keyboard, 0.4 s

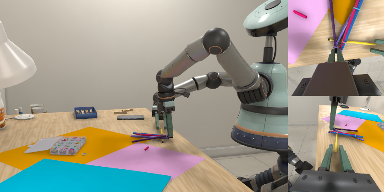R 79 392 1443, 0 39 -92, -100 2 0, 22. L 107 383 1311, 11 99 2, -18 0 98, 6. Camera 417, 0 17 98, 100 0 0

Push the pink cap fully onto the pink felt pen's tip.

R> a1 f3 s4 e1 x6 L> x6
